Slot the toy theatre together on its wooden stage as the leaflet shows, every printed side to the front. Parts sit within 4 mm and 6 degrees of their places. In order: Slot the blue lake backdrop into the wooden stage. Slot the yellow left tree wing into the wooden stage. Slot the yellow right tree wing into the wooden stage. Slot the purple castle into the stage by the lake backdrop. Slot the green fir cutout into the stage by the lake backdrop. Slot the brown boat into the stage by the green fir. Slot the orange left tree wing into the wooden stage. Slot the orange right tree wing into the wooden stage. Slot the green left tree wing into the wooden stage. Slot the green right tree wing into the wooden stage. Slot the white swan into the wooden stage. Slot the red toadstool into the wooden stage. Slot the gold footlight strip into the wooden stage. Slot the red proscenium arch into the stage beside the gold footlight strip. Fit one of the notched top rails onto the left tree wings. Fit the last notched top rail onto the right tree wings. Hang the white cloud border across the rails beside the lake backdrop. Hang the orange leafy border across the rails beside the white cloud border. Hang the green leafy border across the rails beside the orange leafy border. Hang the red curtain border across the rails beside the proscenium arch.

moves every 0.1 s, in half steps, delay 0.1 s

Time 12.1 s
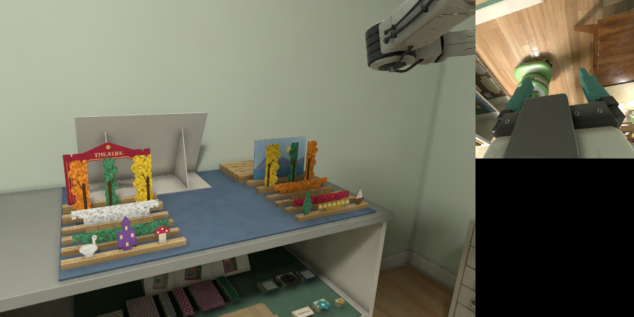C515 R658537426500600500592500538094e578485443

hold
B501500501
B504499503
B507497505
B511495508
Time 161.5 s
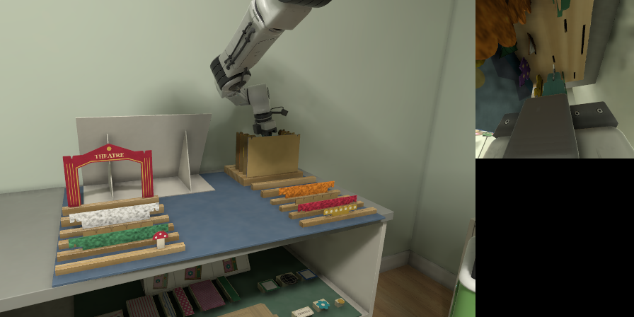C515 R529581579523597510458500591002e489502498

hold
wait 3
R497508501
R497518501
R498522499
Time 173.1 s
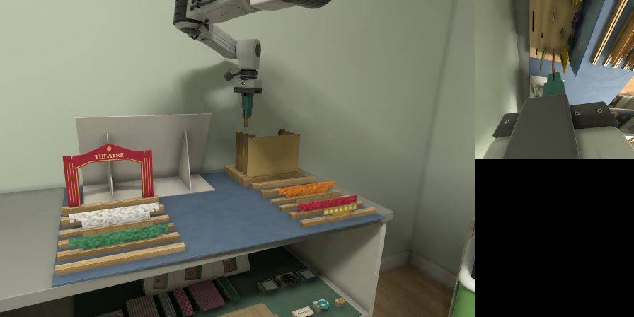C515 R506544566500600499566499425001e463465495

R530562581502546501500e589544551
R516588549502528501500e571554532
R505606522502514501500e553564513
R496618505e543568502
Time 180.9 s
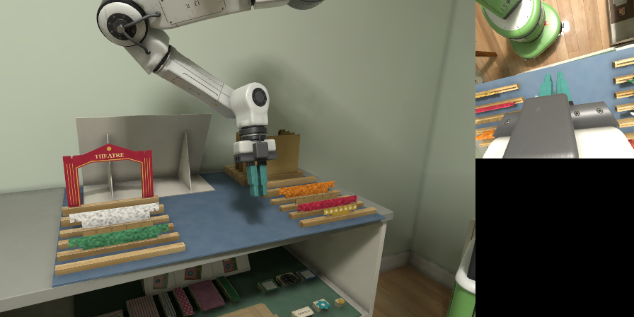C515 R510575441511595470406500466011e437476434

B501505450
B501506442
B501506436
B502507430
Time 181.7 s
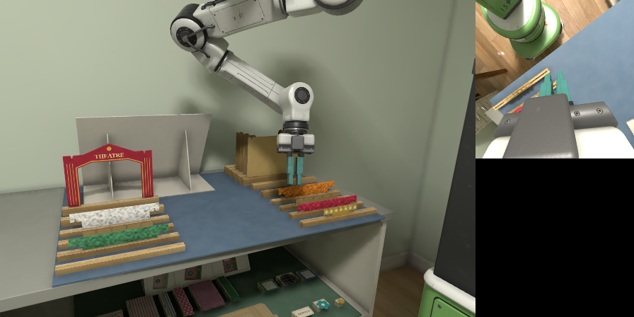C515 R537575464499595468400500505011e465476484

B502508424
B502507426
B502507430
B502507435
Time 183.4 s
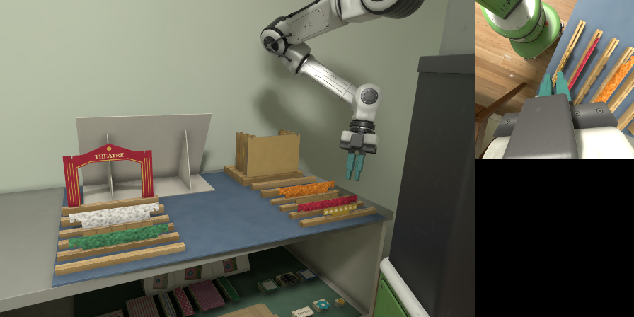C515 R578574476484595472414500551011e527476528

R503486503
R502494501500502500500
hold
hold
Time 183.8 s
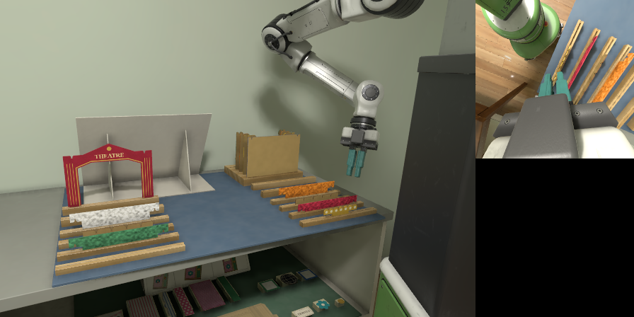C515 R579572476483595472415500552011e528474529

hold
R500504500
R500518500e502520501
R500532500e502534501
R500536500e500540500
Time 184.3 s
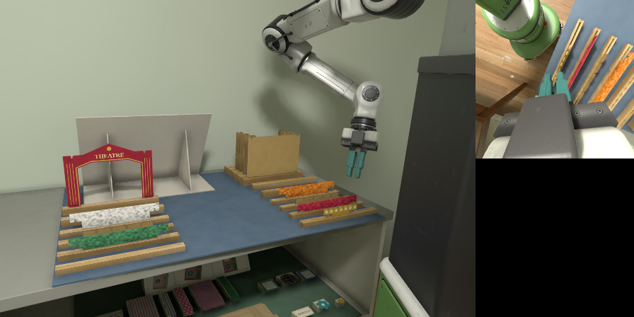C515 R579574476483595472415500553011e528475529

R500526500e499530497
R500514500
hold
hold
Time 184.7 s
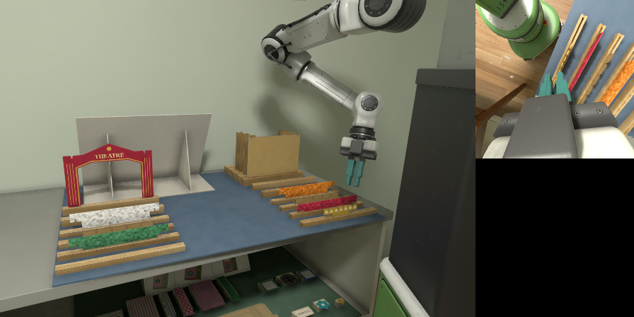C515 R579579476483595472415500553011e528481529

hold
hold
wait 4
R498506499500510500500
R497514501500522500500
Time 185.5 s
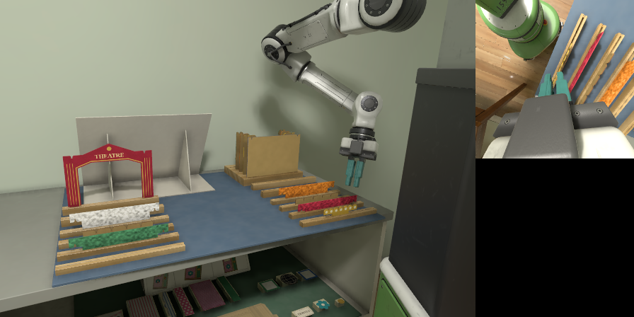C515 R579580476483595473415500553011e528481529

R497524501499536502500e537528516
R497530501499548502500e531546505
R497534501500552500500e522554495
R497536503500552500500e509558484
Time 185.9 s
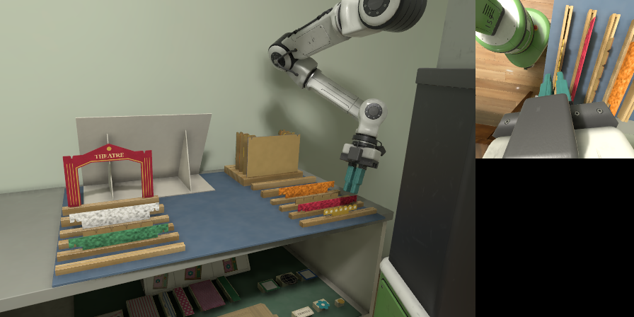C515 R578585477475594478434500575011e534487531

R498536504500544500500e498558475
R499534502502534501500e485554469
R499534502502520501500e477550459
R500534500e469544456
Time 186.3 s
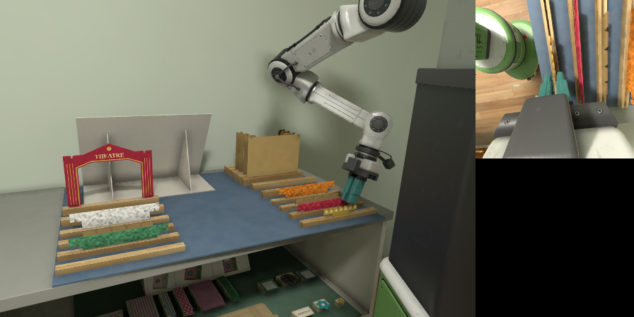C515 R577594477470594487460500591011e532501524

R500522500e479528469
hold
R500500500
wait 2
R500500500500500500488
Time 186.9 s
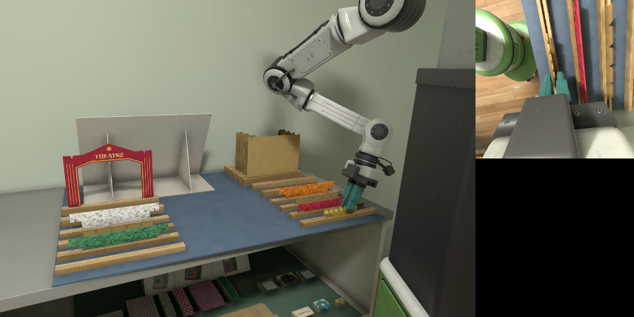C515 R577597477470594487460500592011e530505520

hold
hold
hold
hold
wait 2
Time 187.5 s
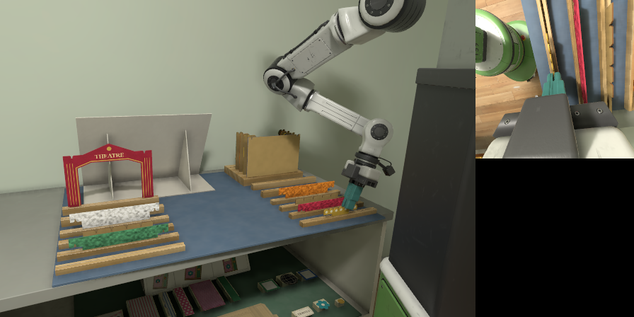C515 R577597477470594487460500592002e530505520

hold
R500478500
R499452502500498500500
R491432516500486500500
R479420532500470500500e437428485
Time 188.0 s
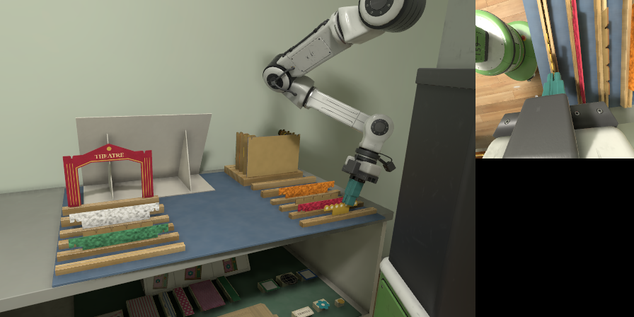C515 R577592477470595487459500591001e529502522

R462420555500452500500e407406459
R450428572500436500500
R446440583500426500500e399412411
R446448588500424500500e408454387
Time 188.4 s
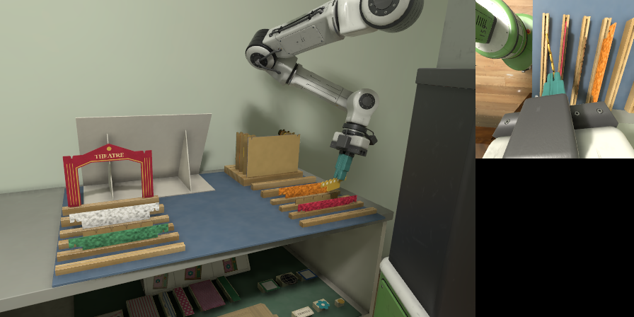C515 R570576488476595478432500574001e512483514

R445456589500424500500e423492378
R443460589500424500500e446506395
R445464589500424500500e466520415
R444464591500424500500e479518438
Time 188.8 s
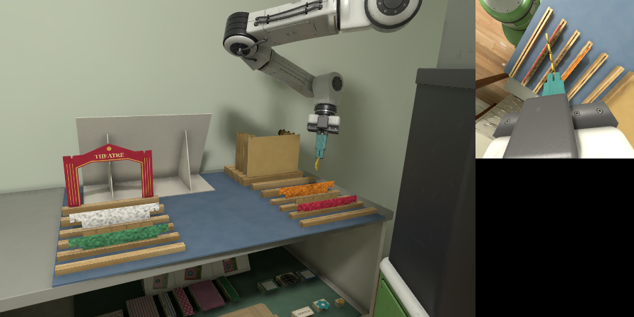C515 R558565509493595468402500520001e495479488

R446466592500424500500
R446464592502424501500
R446464592502426501500
R445464594500426500500
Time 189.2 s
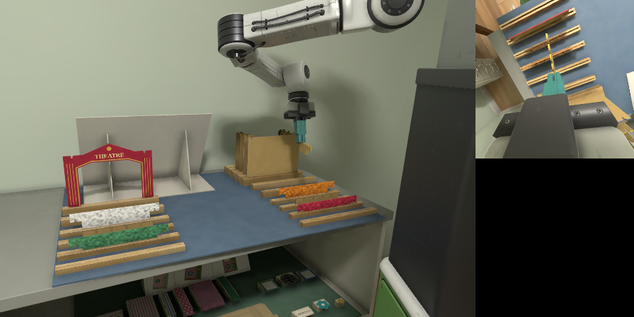C515 R548558526509595469404500472001e493480483

R447466595500426500500e501494507
R447466595502426501500e502488514
R444466596502424501500e503488517
R444466596502424501500
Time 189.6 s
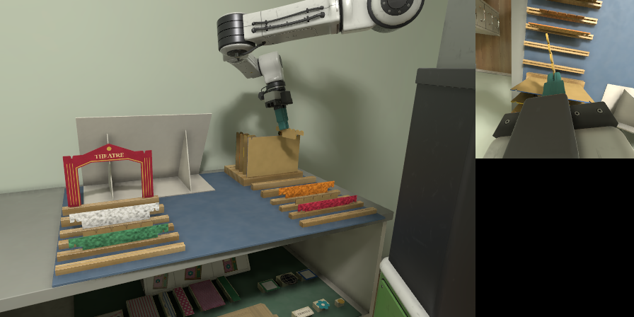C515 R536551546524594478433500426001e493479484

R444472596502426501500
R442482597502426501500
R442498597502426501500e515502540
R442516597502426501500e520508544
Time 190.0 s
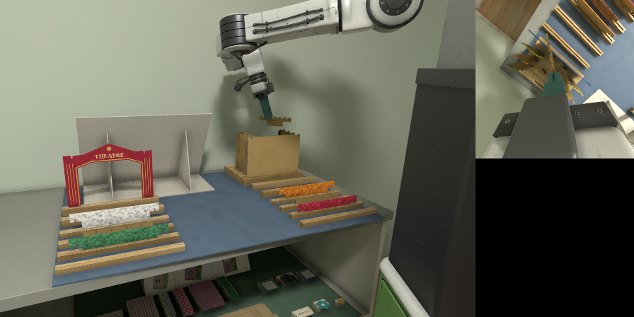C515 R524545567532594494482500402001e495479489

R445546589502432501500e526526544
R453578577502440501500e534546548
R468606553501458503500e538558539
R482622531501476503500e542564534
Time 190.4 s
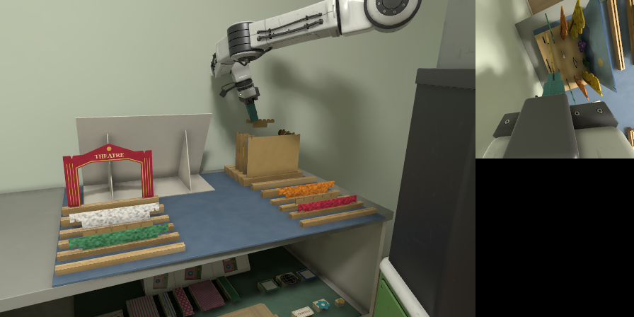C515 R512553585532594510531500405001e501484499

R492628514501490503500e544568528
R498620504e547564527
R500590500501500503500e539548522
R501556498
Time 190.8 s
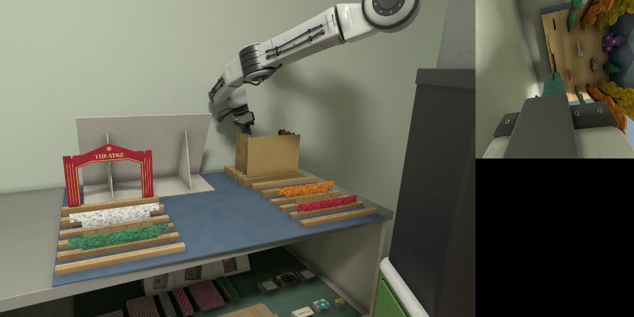C515 R509579590530594513542499409001e510497506

R501530498
R502516501
hold
hold
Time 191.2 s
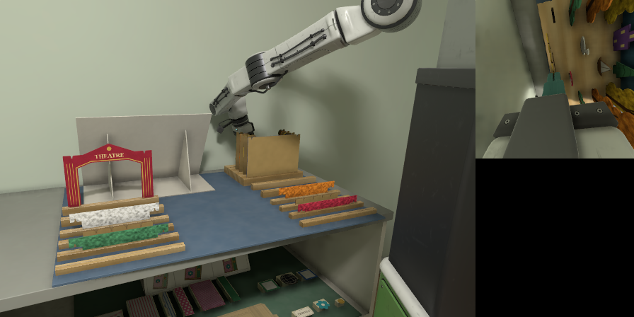C515 R509587590529595514542500409001e514502508

hold
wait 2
R498506499
R498512499501500498500
R500514500
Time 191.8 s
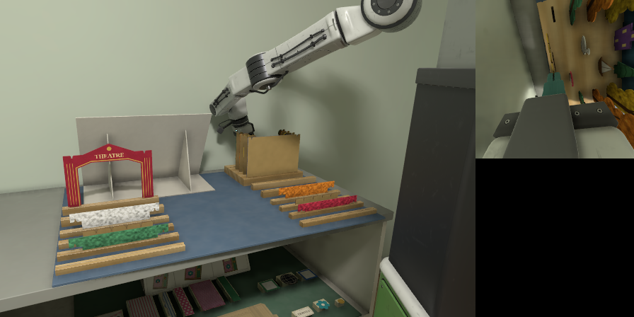C515 R509588590529595514542500409001e515502508

R500512500
R500516500
R500522500
R500524500
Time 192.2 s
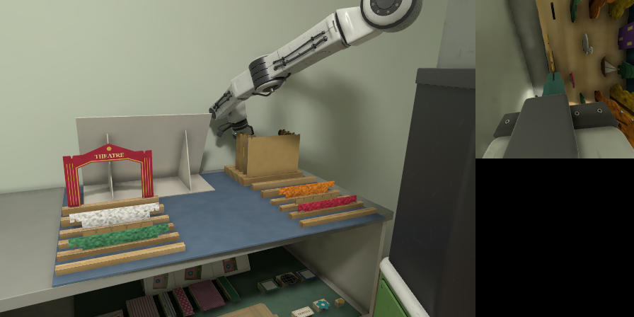C515 R509591590530594514542500409001e517504510

R500524500
R500514500
R500506500
hold
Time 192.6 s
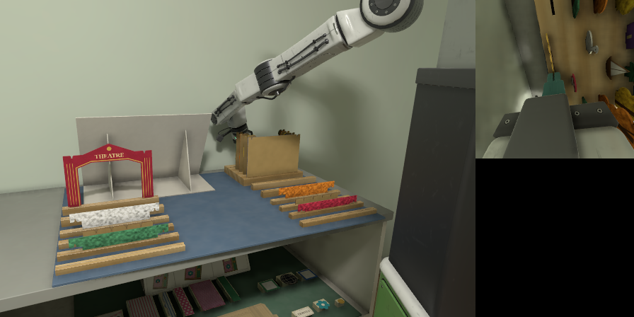C515 R509595590530594514542500409001e521506512

hold
R500500500500500500511
hold
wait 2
R500500500
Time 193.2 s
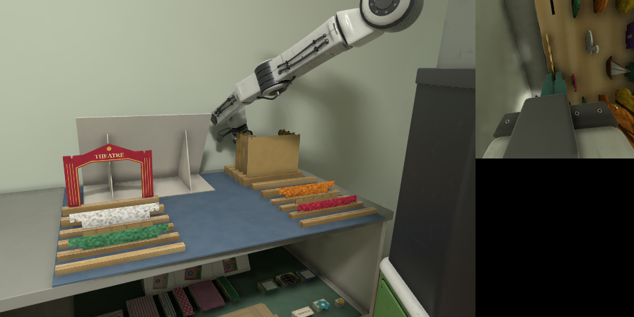C515 R509595590530594514542500409010e522506512

hold
hold
hold
R500496500
R500488500e499488502
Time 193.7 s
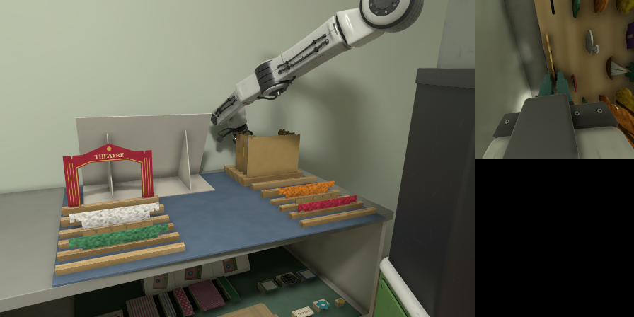C515 R509595590530594514542500409012e522506512

R498482499e501482503
R500486500e501486503
hold
hold
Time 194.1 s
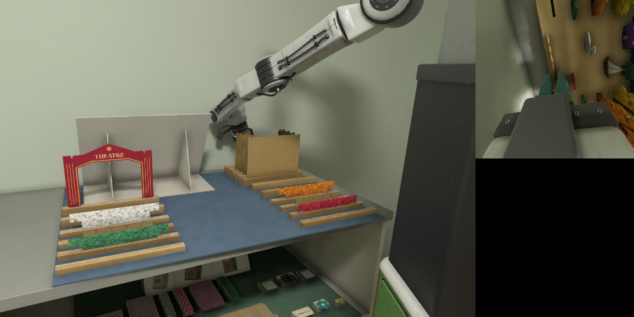C515 R509593590530594514542500409012e522504513

hold
R500478500
R500452500
R498420499
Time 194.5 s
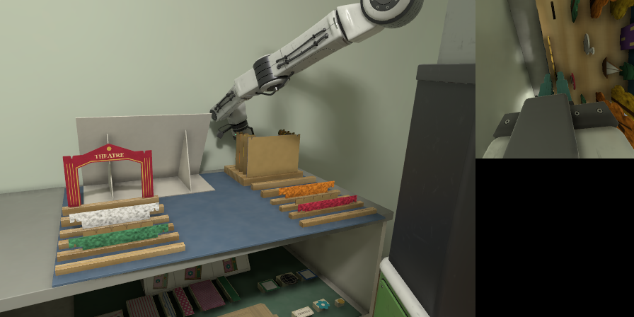C515 R509588590530594514542500409012e517501510

R499396497
R496380494e441434465
R491376490497500501500e448428468
R486378478497500503500e452428465
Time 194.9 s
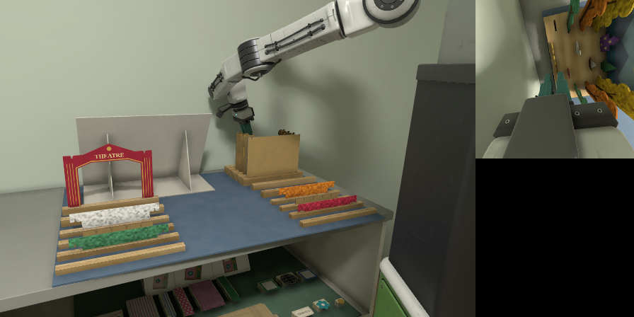C515 R508568589530594514542501409012e508492504

R475382467497500503500e455430458
R458392451498502505500e456432447
R448408435494502508500e461448439
R438426422493500510500e466474428
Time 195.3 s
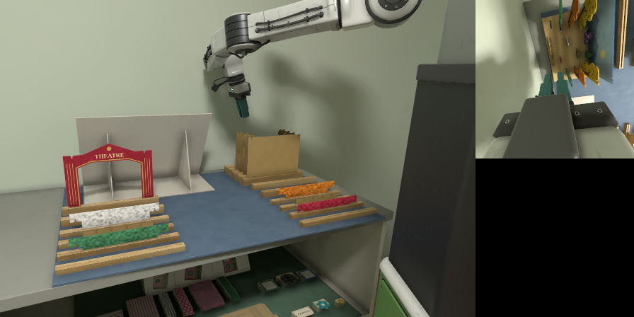C515 R502544581525596512542501409012e498477494

R431442415493500510500e471488428
R423460407492500512500e476500421
R419474403492500514500e479498423
R418488400492500514500e482488422
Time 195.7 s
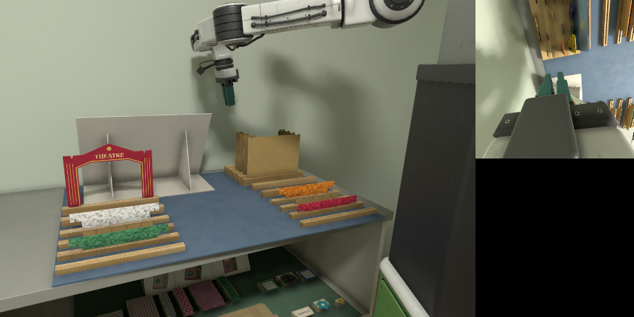C515 R487534563517598508542500409012e491473479

R416494399494500515500
R418496400494500515500
R419498401492500514500
R419498403492500514500
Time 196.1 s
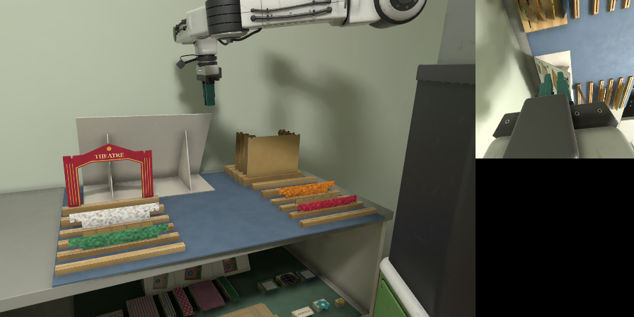C515 R469532542506600504542501409012e488471462

R419498401492500514500e499476434
R418496400493500516500
R418496400493500516500
R419498401494500515500
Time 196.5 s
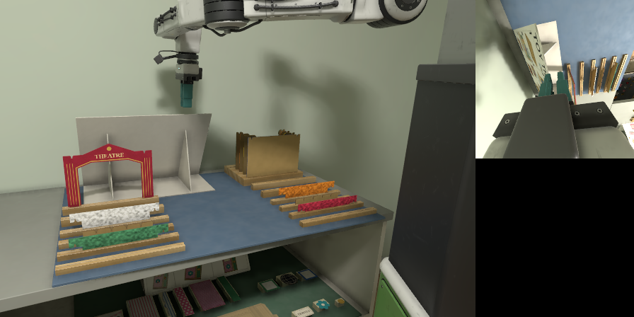C515 R451532521495600498542500409012e487467448

R419498401492500514500
R418498400492500514500e507482455
R417498402494500515500
R418502400494500515500
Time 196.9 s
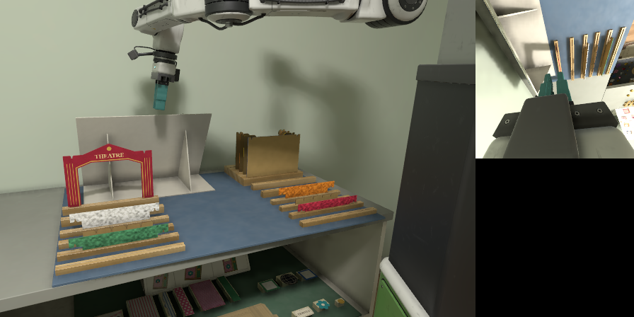C515 R434532499485599493542500409012e489465437

R421508402494500515500
R422516404493500516500
R426526410494500515500e507510479
R445540432495500511500e505516489
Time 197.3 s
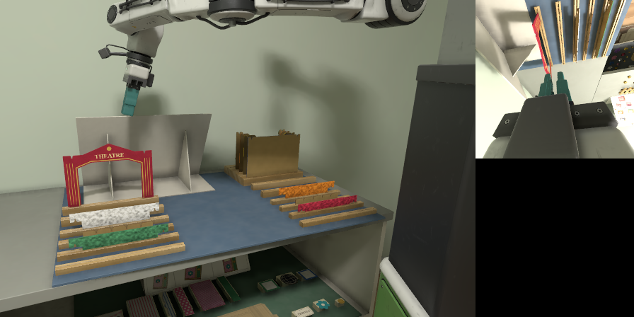C515 R417534479475596488542500409012e490465429

R464548458497500507500
R484546482
R495532496
R500518500
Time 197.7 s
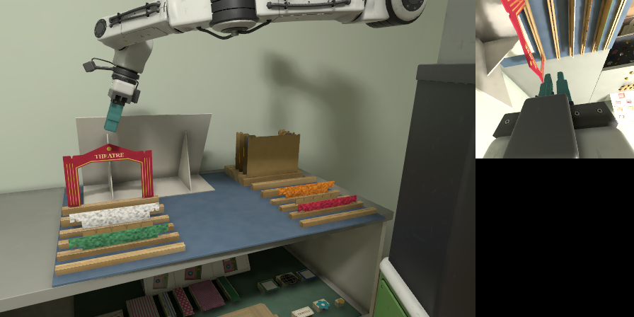C515 R410543471471595486542500409012e491470429

R500510500
hold
hold
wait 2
R500500500
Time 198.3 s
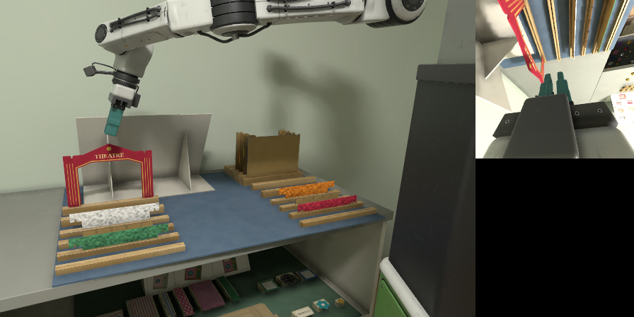C515 R410545471471595486542500409012e491471429

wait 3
R494506519
R485516539500502500500
R477526562
R473532565
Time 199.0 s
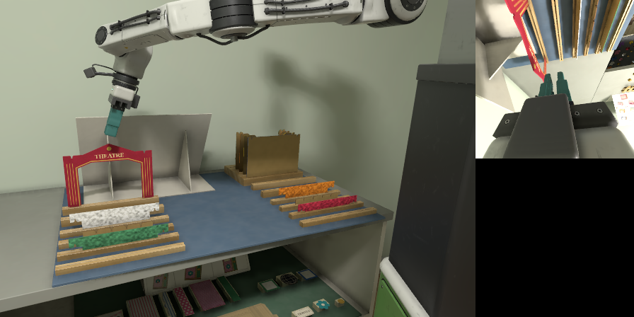C515 R409547475471595487541500409012e490473434

R481542548
R491548520
R498548504501502503500
R499542502
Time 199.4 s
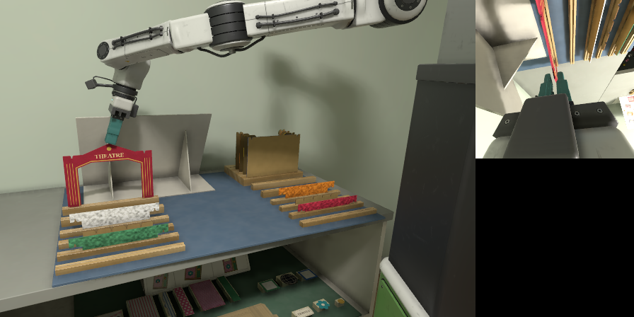C515 R405556484471595486541499409012e489479449

R500524500
R500508500
hold
hold
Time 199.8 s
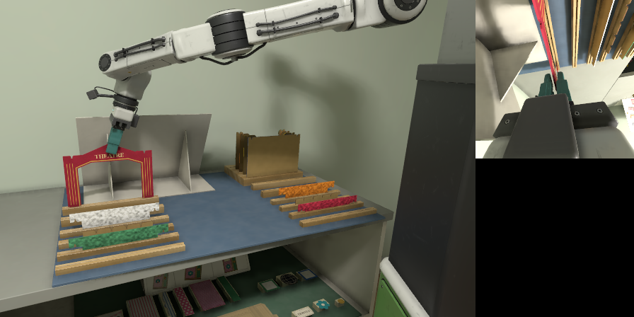C515 R405561484470595487540500408012e489482450

hold
R501500498500500500488
hold
hold
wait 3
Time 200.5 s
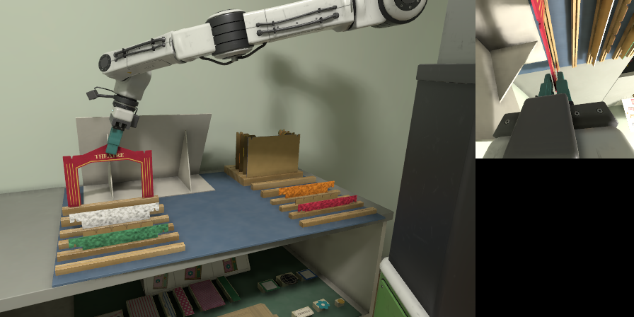C515 R405562484470595487540500408008e490482450

hold
R500498500
hold
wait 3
R502492501e499488502
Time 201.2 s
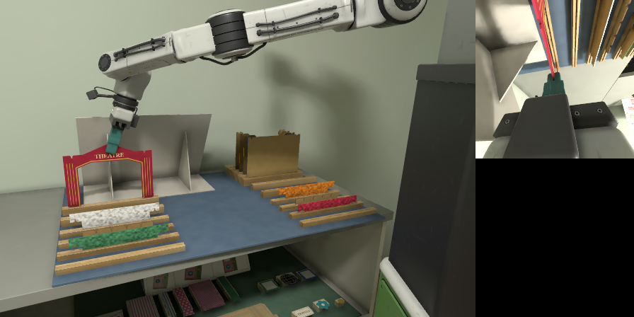C515 R405561484470595487540500409001e489482450

R502484501e497480501
R500482500500500500500e496482505
hold
hold
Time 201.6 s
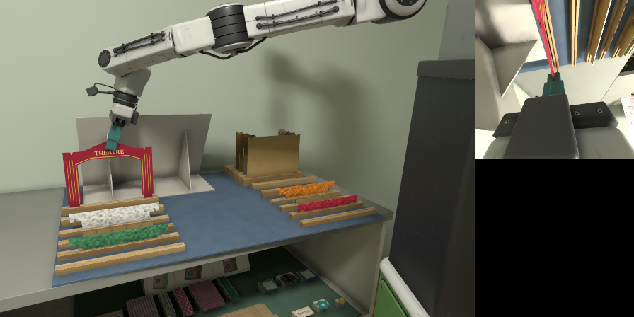C515 R405559484470595487541500409001e489479450

hold
hold
R500478500
R500454500
R501436498
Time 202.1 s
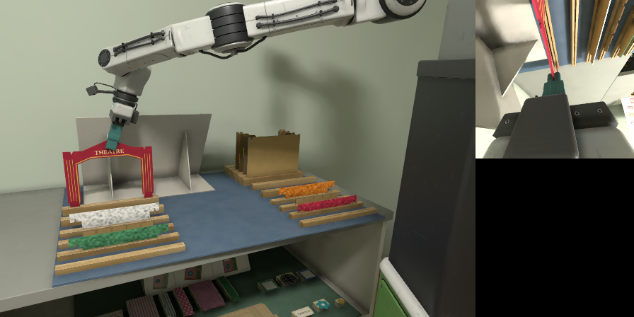C515 R405558484470595487540500409001e489478450

R509434500500496500500
R535442496500480500500
R565452492500464500500e500460450
R593460487501446498500e505460443
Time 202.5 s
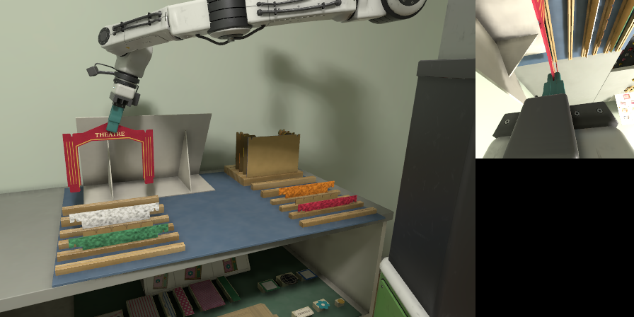C515 R408545484471594485546500411001e488471443

R615464488501434498500e507468449
R622468491498426499500e506478461
R620468496498426499500e505484474
R617474502499426497500e504490482
